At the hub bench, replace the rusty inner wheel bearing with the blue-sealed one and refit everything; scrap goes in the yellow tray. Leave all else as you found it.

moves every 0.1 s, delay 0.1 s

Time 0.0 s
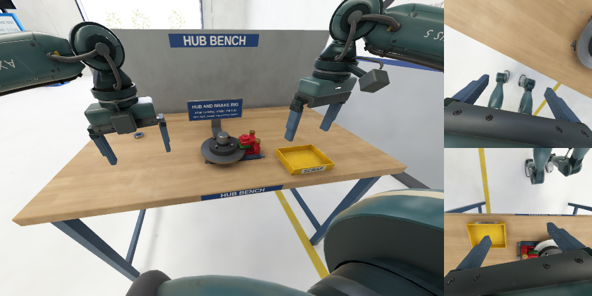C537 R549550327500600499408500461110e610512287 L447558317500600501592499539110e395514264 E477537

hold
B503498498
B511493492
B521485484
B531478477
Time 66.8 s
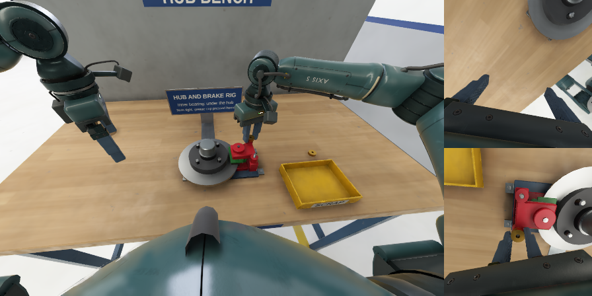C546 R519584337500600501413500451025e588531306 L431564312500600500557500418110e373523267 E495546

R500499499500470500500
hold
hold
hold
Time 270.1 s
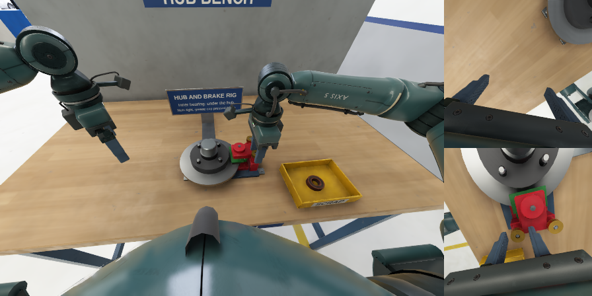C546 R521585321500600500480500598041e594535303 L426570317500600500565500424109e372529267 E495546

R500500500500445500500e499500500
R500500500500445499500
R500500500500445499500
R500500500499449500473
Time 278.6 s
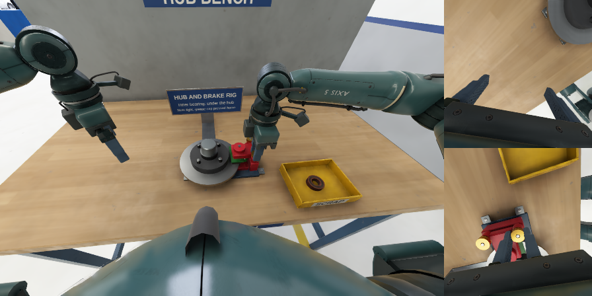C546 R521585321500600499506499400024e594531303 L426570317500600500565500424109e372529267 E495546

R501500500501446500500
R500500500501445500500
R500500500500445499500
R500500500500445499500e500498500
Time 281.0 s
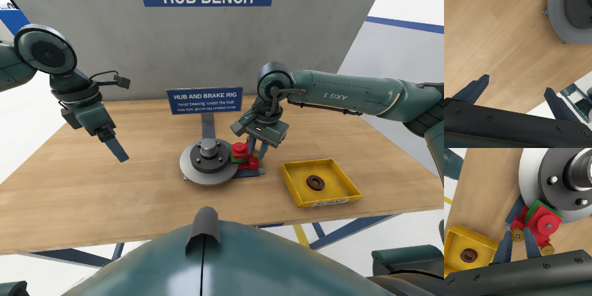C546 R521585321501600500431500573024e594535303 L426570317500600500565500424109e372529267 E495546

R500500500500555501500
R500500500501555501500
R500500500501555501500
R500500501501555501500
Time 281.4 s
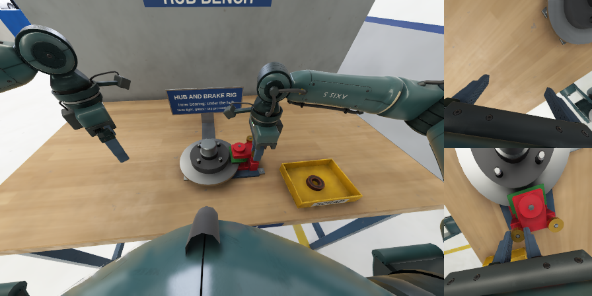C546 R521585321501600499507501600024e594534303 L426570317500600500565500424109e372529267 E495546

R500500501501555501500
R500500501501555501500e501497499
R500500501501555500500
R500500501501555500500
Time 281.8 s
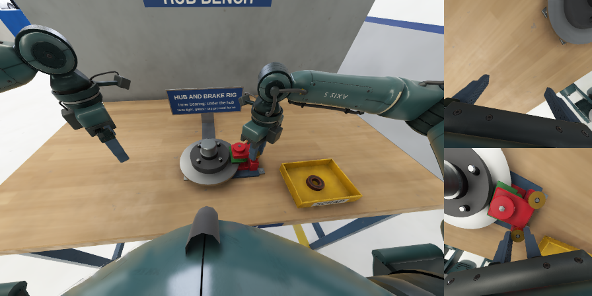C546 R521585321500600499579500562024e594534303 L426570317500600500565500424109e372529267 E495546

R500500501501556500500
R501500501501556500500e501495499
R501500501501555500500
R501500501500555500500
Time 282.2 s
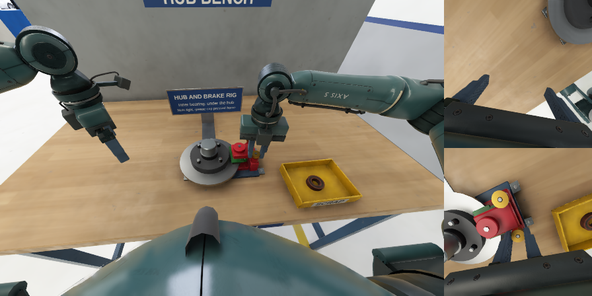C546 R521585321500600500598500482024e594533303 L426570317500600500565500424109e372529267 E495546

R501500501500555500500
R501500501500555500500
R501500501500555500500e502496499
R501500501500551500500
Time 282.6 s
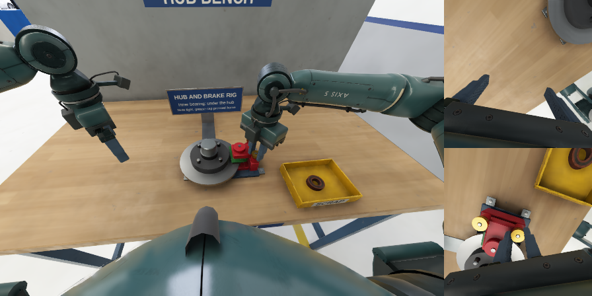C546 R521585321500600500553500415024e594532303 L426570317500600500565500424109e372529267 E495546

R501500501501532500500
R501500501501512500500
hold
hold
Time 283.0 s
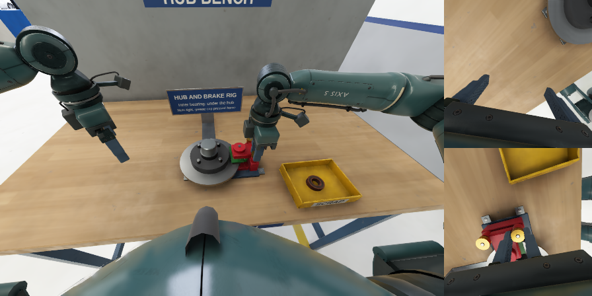C546 R521586321500600500506500400024e594531303 L426570317500600500565500424109e372529267 E495546

R501500501501476500518
R501500501500453500500
R501500500500445500500
R500500500501444500500e502500499
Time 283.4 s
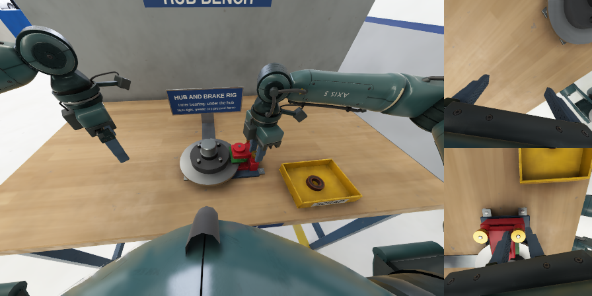C546 R521586321500600499539499408035e594532303 L426570317500600500565500424109e372529267 E495546

R500500500501444500500
R500500500500445499500
R500501500500445499500
R500500500500445500500
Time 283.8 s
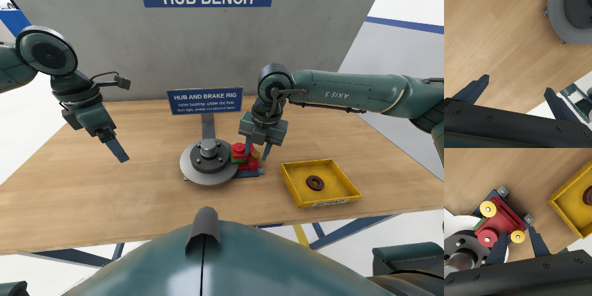C546 R521586321500600500595500468042e594533303 L426570317500600500565500424109e372529267 E495546

R500500500500445500500
R500500500500445500500e499498500
R500500500500445499500
R500500500500445499500
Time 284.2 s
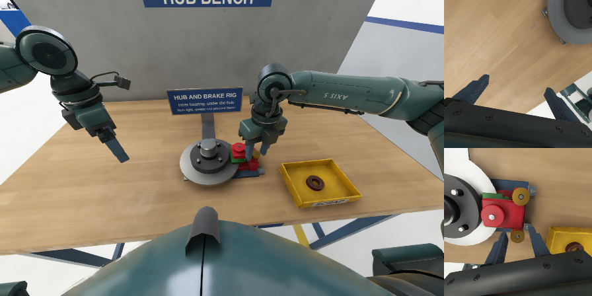C546 R521586321500600500587500549042e594534303 L426570317500600500565500424109e372529267 E495546

R500500500500445500500
R500500500500445500500
R500500499500445500500
R500500500500445500500
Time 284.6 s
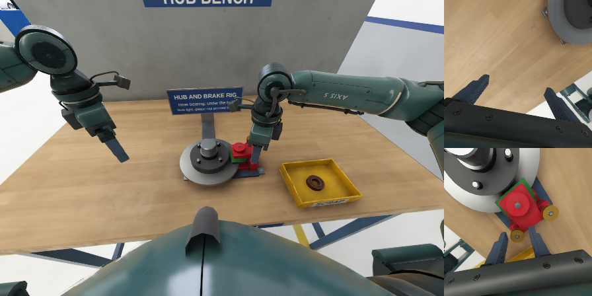C546 R521586321500600500522500597042e594535303 L426570317500600500565500424109e372529267 E495546

R500500500500445499500
R500500500500445499500e501500500
R500500500500445500500
R500500500500449500472
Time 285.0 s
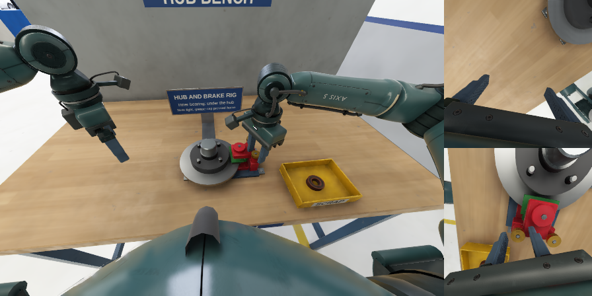C546 R521586321500600500443500582042e594536303 L426570317500600500565500424109e372529267 E495546

R500500500500468499500
R500500500500493499500
R500500500500522500500
R501500500500544501500e501497499
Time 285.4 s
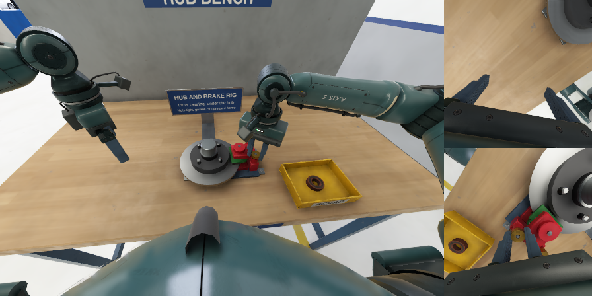C546 R521586321500600500412500547025e594536303 L426571317500600500565500424109e372529267 E495546

R500500500500554501500
R500500500500556501500
R500500500500555501500
R500500500500555501500e501496499
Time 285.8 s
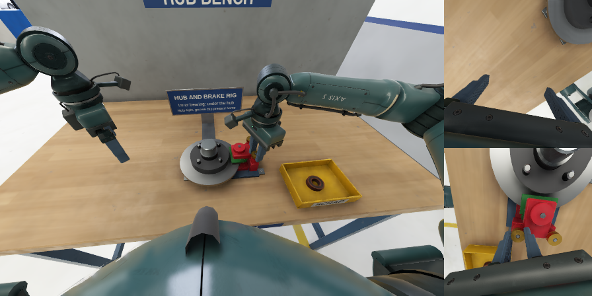C546 R521586321501600500457500590025e594536303 L426571317500600500565500424109e372529267 E495546

R500500500501555501500
R500500501501555501500
R500500501501555501500
R500500501501555501500
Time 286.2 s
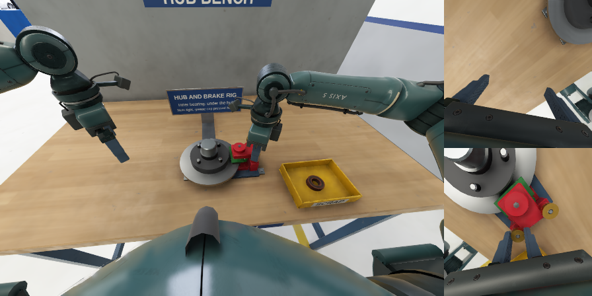C546 R521586321501600499538500593025e594534303 L426570317500600500565500424109e372529267 E495546

R500500501501555501500e501497499
R500500501501556501500
R501500501501556500500
R501500501501555500500
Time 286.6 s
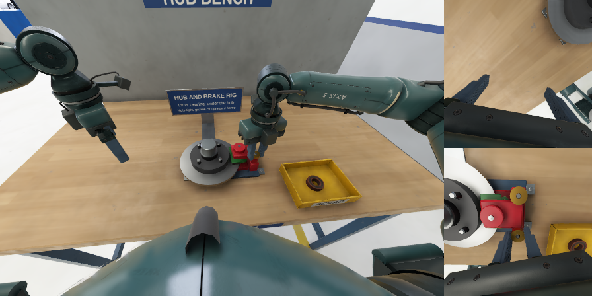C546 R521586321500600499597500524025e594534303 L426571317500600500565500424109e372529267 E495546

R501500501501555500500e501496499
R501500501501553500500
R500500499500486500500
hold
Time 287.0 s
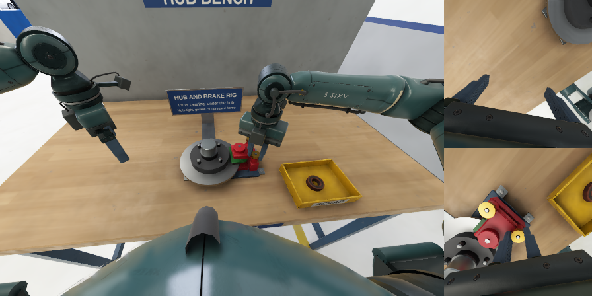C546 R521586321500600500589500454024e594533303 L426571317500600500565500424109e372529267 E495546

hold
hold
hold
R500500499499508500500
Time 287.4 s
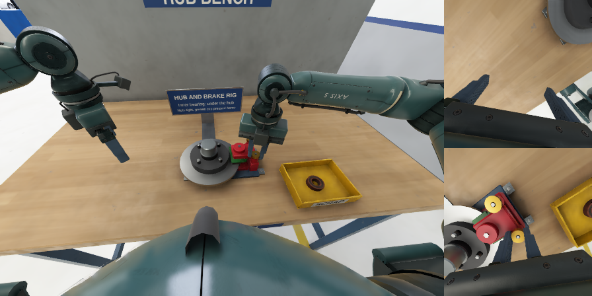C546 R521586321500600500597500474023e594534303 L426571317500600500565500424109e372529267 E495546

R500500499499516500500
R500500499499513500500
hold
hold
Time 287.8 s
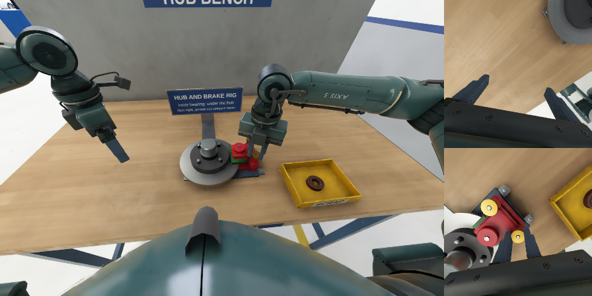C546 R521586321500600500592500462023e594534303 L426571317500600500565500424109e372529267 E495546

R500500499500503500517
hold
hold
R500498501
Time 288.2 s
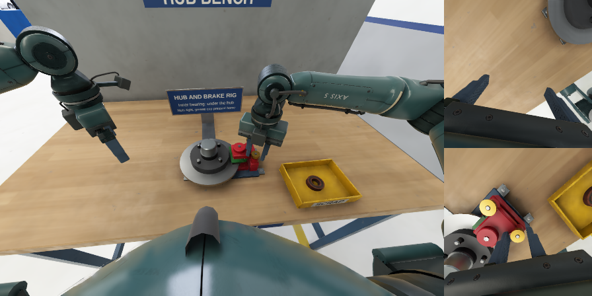C546 R521586321500600500591500460038e594534303 L426571317500600500565500424109e372529267 E495546

R501490501499500500500
R503480499
R514473497
R528470495500499500540
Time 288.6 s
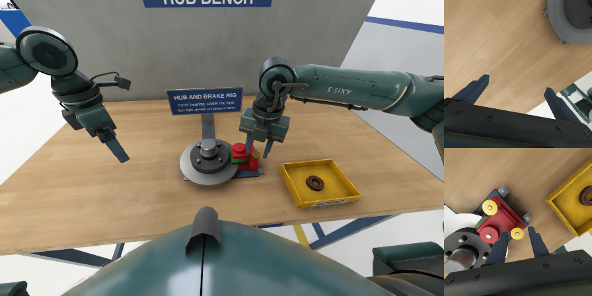C546 R522581321500600499591500459040e594532303 L426571317500600500565500424109e372529267 E495546

R540474493500499500540
R547482491500499500540
R549486491500498500540
R545487491500498500540
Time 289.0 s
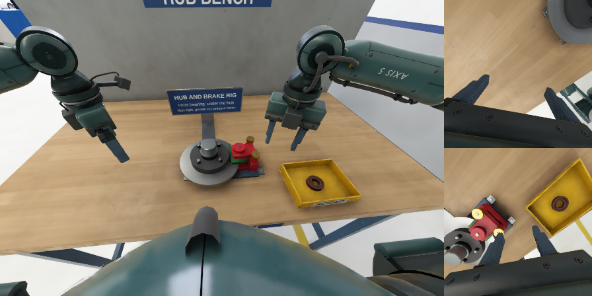C546 R538571318500600499592500460060e607529292 L426571317500600500565500424109e372529267 E495546

R534491493500499499540
R522494496500499499532
R511497499
hold
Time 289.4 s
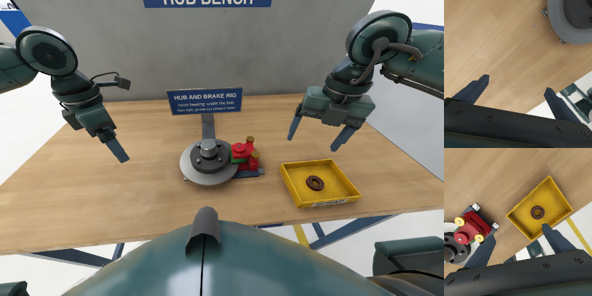C546 R553566315500600500593500463097e617530280 L426571317500600500565500424109e372529267 E495546

hold
hold
hold
hold
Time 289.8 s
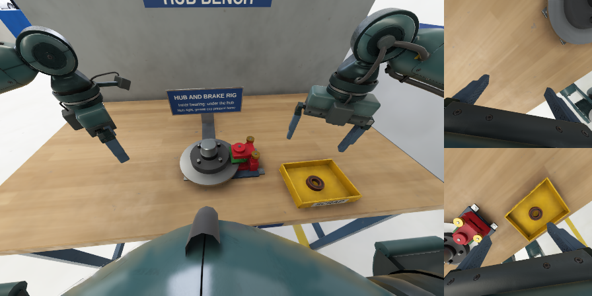C546 R554566315500600500593500463110e617530280 L426571317500600500565500424109e372529267 E495546

hold
hold
hold
hold
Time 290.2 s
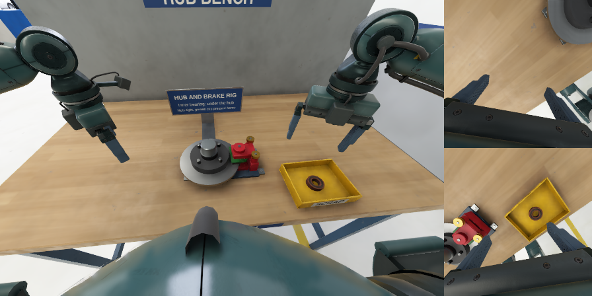C546 R554566315500600500593500463110e617530280 L426571317500600500565500424109e372529267 E495546

hold
hold
hold
hold
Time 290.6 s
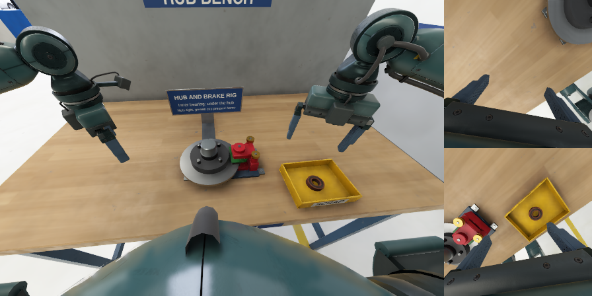C546 R554566315500600500593500463110e617530280 L426571317500600500565500424109e372529267 E495546

done
